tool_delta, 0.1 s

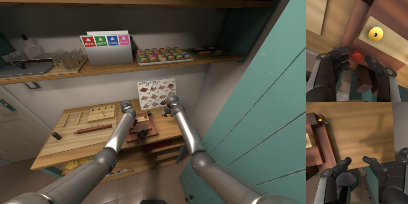R 132 637 560, 4 95 30, 99 -8 14, 27, tips 0 -23 145, 23 101 130, 0 22 147, -23 101 131. L -180 707 500, 1 100 -1, 79 0 61, 39, tips 0 29 145, 23 -26 146, 0 -28 147, -23 -26 147. Base. Head 0 41. Camera 810, 0 66 75, 100 0 0

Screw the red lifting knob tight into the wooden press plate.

R500500500500500500499t500500500i500502498m500500500r500502498 L500501499500501449499t500500500i500500500m500500500r500499500 B500500500
